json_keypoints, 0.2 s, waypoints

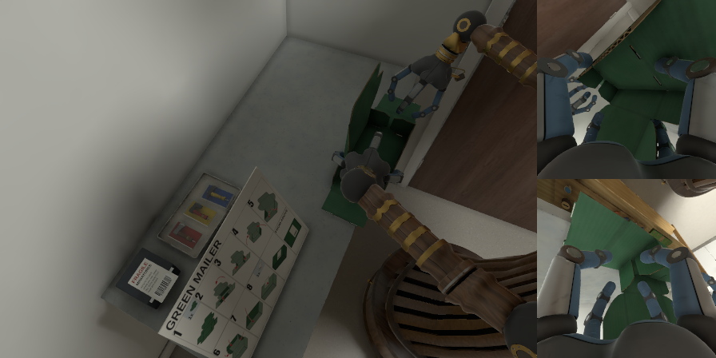R 553 -227 80, 16 45 -88, -15 89 43, 73, tips 0 -47 179, 46 0 179, 0 46 179, -46 1 179. L 503 39 72, 25 -67 -70, -24 66 -71, 143, tips 0 76 178, 87 0 179, 0 -86 179, -86 0 178. Base. Camera 274 614 972, 40 -31 -86, -70 -71 -7
{"right": {"points": [534.1, -280.8, 185.8, 559.9, -268.7, 60.3, 546.2, -185.5, 100.1], "thumb": [0.0, -46.9, 179.3], "index": [46.0, 0.5, 179.0], "middle": [0.1, 46.0, 179.0], "ring": [-46.1, 0.9, 178.9]}, "left": {"points": [472.7, 119.4, 155.7, 482.9, 92.5, 13.6, 522.1, -14.5, 129.9], "thumb": [0.0, 76.5, 177.8], "index": [87.0, 0.1, 178.9], "middle": [0.1, -85.9, 179.1], "ring": [-86.4, 0.0, 178.5]}, "base": [0.0, 0.0, 0.000]}

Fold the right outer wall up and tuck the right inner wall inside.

{"right": {"points": [505.7, -307.3, 198.2, 539.5, -307.0, 73.0, 540.9, -216.5, 112.5], "thumb": [0.0, -48.5, 179.2], "index": [48.8, 0.3, 178.9], "middle": [0.1, 49.5, 179.0], "ring": [-49.8, 0.4, 179.1]}, "left": {"points": [469.4, 125.1, 136.2, 476.5, 110.1, -23.4, 523.2, -26.1, 133.6], "thumb": [0.0, 125.7, 166.9], "index": [84.4, 0.1, 179.5], "middle": [0.1, -86.2, 179.3], "ring": [-82.0, 0.2, 178.7]}, "base": [0.0, 0.1, 0.000]}
